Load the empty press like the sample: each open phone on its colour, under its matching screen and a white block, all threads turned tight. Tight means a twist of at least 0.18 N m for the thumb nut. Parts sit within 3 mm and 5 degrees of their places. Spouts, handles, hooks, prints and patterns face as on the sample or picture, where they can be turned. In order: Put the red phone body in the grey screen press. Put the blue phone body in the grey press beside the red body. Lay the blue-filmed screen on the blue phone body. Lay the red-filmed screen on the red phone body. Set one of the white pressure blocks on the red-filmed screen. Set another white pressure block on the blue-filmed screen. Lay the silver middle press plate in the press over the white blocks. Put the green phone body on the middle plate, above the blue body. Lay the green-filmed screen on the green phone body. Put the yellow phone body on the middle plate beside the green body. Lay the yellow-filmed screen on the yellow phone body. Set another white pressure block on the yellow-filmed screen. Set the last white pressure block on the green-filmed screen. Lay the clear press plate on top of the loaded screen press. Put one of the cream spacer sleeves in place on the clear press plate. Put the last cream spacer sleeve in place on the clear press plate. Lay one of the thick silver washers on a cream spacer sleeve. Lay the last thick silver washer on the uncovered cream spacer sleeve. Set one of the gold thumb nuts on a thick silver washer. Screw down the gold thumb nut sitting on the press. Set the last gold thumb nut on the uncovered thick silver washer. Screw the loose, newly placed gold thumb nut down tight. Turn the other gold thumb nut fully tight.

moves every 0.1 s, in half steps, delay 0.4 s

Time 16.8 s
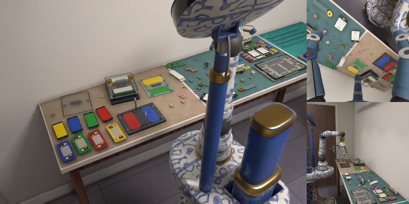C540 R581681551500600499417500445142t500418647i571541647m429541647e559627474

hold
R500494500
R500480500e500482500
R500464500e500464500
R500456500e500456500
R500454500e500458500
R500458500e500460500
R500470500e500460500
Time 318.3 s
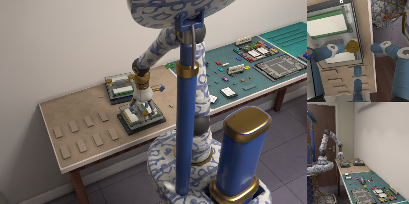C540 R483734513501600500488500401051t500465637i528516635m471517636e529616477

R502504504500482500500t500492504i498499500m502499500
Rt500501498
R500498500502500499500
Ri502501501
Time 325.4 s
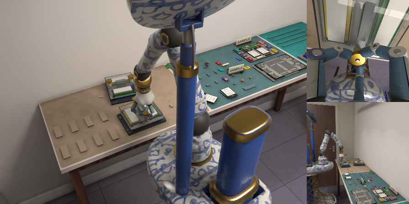C540 R484743516500600499599500514022t500481631i518503630m486513631e515617476

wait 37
Rt501508495i482506492m506483491
R502500499500500500500t500504498i491502497m504493497
R502500499500498500500t500499500i499500500m500499500
R502498499500498500500i501501500m499500500
R501500502500496500500t500498500i501502500m498500500
R500500500500496500500t500498500i501503500m497500500
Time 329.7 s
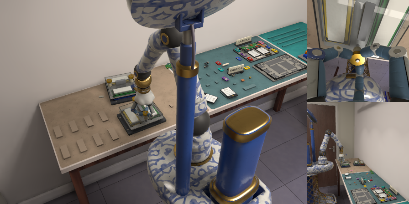C540 R484743516500600499599500515022t500481631i518503630m486513631e515617476

R500498500t500497500i502503500m496500500
R500490500500506500500t500495501i505507501m493500501
R500482500500510500500i503508501m494500501
R498474505500488500500m495500501
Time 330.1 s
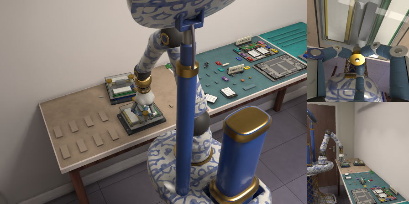C540 R484743516501600500598500518027t500478631i520503631m485515631e515617476

R496470509500460500500i500504501m497499501
R495476512500440500500
R494482514500426500500
R492488515500422500500i500501500
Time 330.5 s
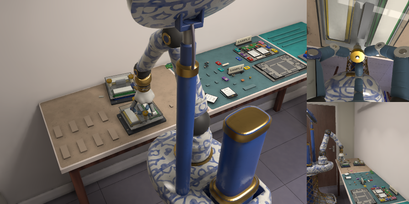C540 R484739517500600500598500519037t500473632i524511632m478514632e517616474

R492492515500424500500
R492492515500422500500
R492494515500422500500
R492494515500422500500
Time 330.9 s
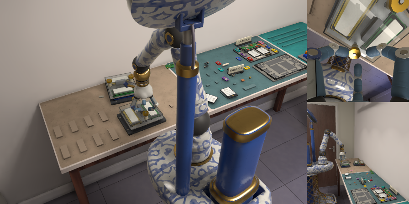C540 R482735520500600500575500566038t500473632i524513632m477513633e518616474

R492496515500422500500
R492496515500424500500
R492498515500422500500
R492498515500422500500
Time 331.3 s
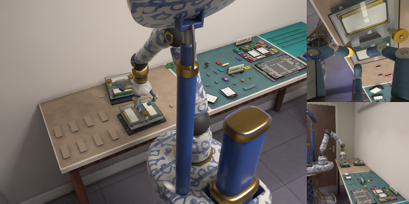C540 R481733523500600500524500597038t500473632i524513632m477513633e518616476

R492498515500422500500
R492498515500422500500
R492498515500422500500
R492498515501422502500
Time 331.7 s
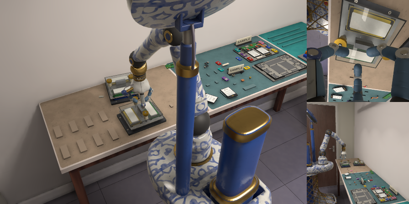C540 R479733527500600500466501594038t500473632i524513632m477513633e518617479

R492498515501420502500
R492500515500422500500
R492500515500422500500
R492500515500422500500
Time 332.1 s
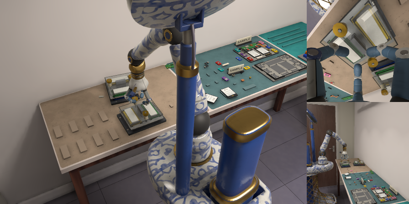C540 R477733530500600500419500558038t500473632i524513632m477513633e518618483

R492500515500422500500
R492500515500422500500
R494500514500422500500
R494502514501422502500
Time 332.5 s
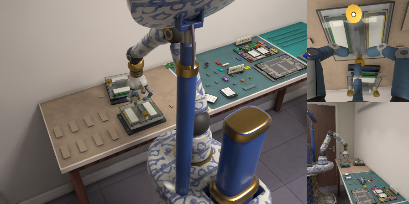C540 R475733533500600499400500501038t500473632i524513632m477513633e519620487

R492502515501422502500
R492502515500422500500
R492502515500422500500
R492502515501422502500e514512526
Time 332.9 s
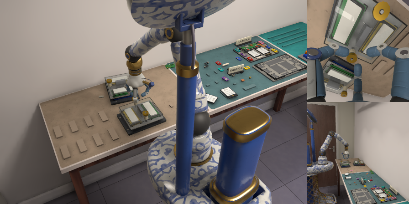C540 R474733537500600499417500445038t500473632i524513632m477513633e520622491

R491502514501422502500e516512526
R492502515501422502500
R493504513500428500500
R494504510500442500500
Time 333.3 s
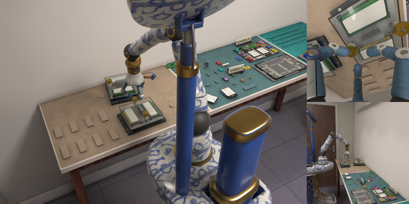C540 R472733540500600499463499407038t500473632i524513632m477513633e522624497

R496504509501460502500
R498504505501478502500
hold
hold
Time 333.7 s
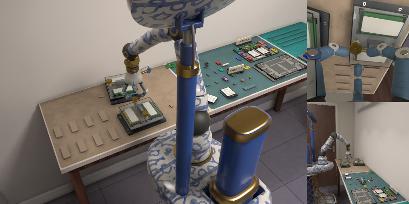C540 R470734543501600499516498401038t500473632i524513632m477513633e524627502

hold
R499508498502490499500
R499516498502478499500
R502522499500466500500
R502526499500458500500
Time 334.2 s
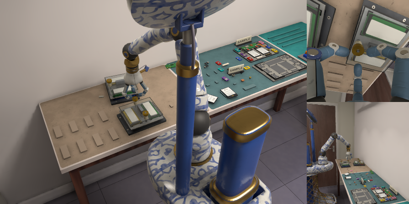C540 R470735544500600499526499403038t500473632i524513632m477513633e524628503

R500526500502470499500
R500520500502488499500
hold
R500502500
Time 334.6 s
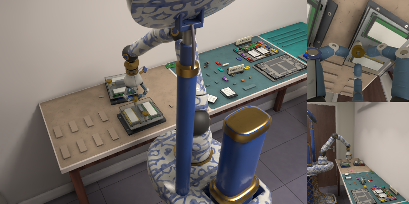C540 R470739544501600499544499410038t500473632i524513632m477513633e525630506

R500500500500500500500
hold
Rt500503500i498499500m502499500
Rt500509500i493496500m507496500
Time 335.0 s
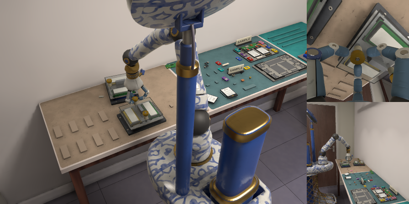C540 R470742544501600500553499415038t500473632i524513632m477513633e524631508

Rt500503500i497498500m503498500
Rt500503499i496498498m505497498
Rt500505496i492496495m508495494
Rt500507496i491495494m509495494
R500500500500504500500t500503498i497498498m504498497
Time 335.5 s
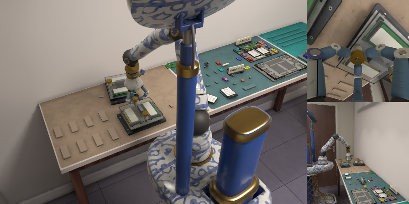C540 R470742544501600500553499415028t500478633i519511632m481511633e524631508

R500498500500520500500t500503498i496498498m505498497
R500498500500540500500t500504497i495497497m506497496
R500498500500570500500t500505497i493497496m506496496
R500498500500596500500m506495496
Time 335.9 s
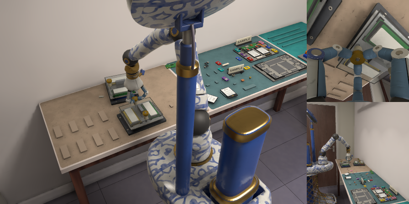C540 R470742544501600500552499415024t500479631i517510630m483510631e524631508

R500498500500606500500
R500498500502610499500i492497496m506494496
R502498499502608499500t500506497i490497495m507493495
R502498499501608502500t500507496i489496493m509492493
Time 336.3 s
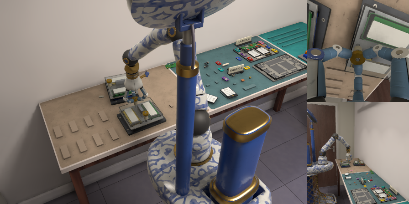C540 R470742544501600500504500400024t500479631i518509630m484511631e521630505

R502498499501606502500i491497494m508493494
R500498500500606500500t500505497i492498495m506494495
R500498500500608500500t500506497i491497495m508493494
R502498499500610500500t500505497i492498495m506494495
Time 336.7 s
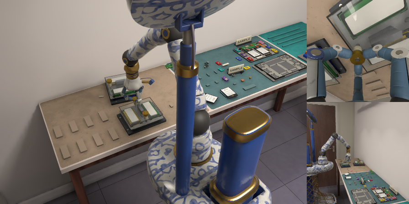C540 R470742544501600500428500430024t500479631i517509630m483510631e516628501

R502498499500610500500t500504498i492499496m505494496
R502498499502610499500t500505498m506493496
R502498499502608499500t500504498m505493496
R502500499500608500500i491499495m506493495
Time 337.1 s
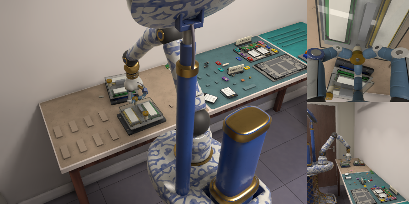C540 R470742544501600500400501504024t500479631i518509630m484511631e511627498

R502500499500610500500t500505497i489498494m507492494
R502500499500608500500t500507496i488497493m509491493
R502500499503610501500i487497493
R502500499502610499500m509490493
